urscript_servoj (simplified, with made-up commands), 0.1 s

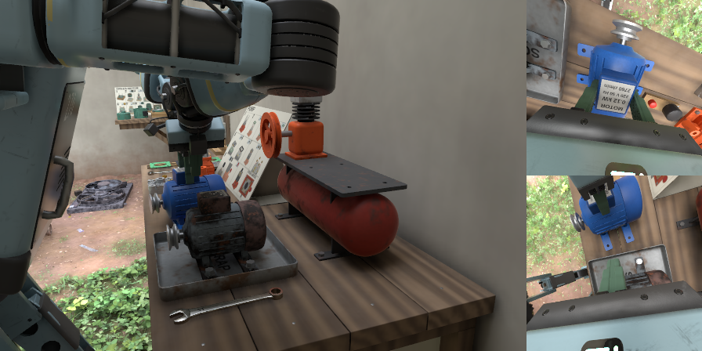R joints 102 11 -99 117 -112 58 24, 315 115 178, 3 47 -88, 100 -4 1, 0. L joints 117 64 -125 136 -108 69 -100, 316 276 122, 0 0 -100, -9 100 0, 52. Torso joints 465. Base. Camera 185 -695 378, 32 91 -26, 94 -34 -2
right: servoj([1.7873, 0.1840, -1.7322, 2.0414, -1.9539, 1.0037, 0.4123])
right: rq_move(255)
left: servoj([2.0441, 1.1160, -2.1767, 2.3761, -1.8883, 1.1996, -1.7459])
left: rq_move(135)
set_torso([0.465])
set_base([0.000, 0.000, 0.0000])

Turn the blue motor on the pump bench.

right: servoj([1.7846, 0.1859, -1.7342, 2.0434, -1.9567, 1.0020, 0.4132])
left: servoj([2.0476, 1.1164, -2.1707, 2.3788, -1.8785, 1.2057, -1.7471])
left: rq_move(84)
